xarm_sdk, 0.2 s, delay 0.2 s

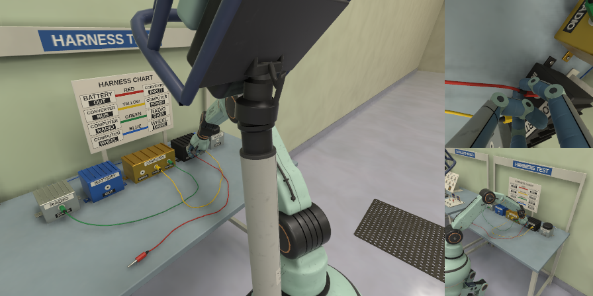R 623 -193 44, 45 1 -89, 89 1 45, 15, tips 0 28 101, 8 4 146, -9 4 146. Base. Camera -201 460 638, 61 -64 -46, -71 -70 2
arm.set_servo_cartesian([623.2, -192.8, 43.6, 153.1, -0.3, 90.6])
arm.set_gripper_position(92)
arm.move_thumb(0.0, 28.1, 101.3)
arm.move_index(8.5, 4.1, 146.4)
arm.move_middle(-8.8, 4.0, 146.4)
base.move(0.0, 0.0, 0.0)

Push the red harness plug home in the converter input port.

arm.set_servo_cartesian([614.2, -193.1, 47.1, 152.5, -0.1, 90.6])
arm.set_gripper_position(69)
arm.move_thumb(0.0, 28.1, 102.3)
arm.move_index(2.9, -1.6, 143.1)
arm.move_middle(-2.6, -1.5, 143.2)
base.move(0.2, 0.0, 0.0)
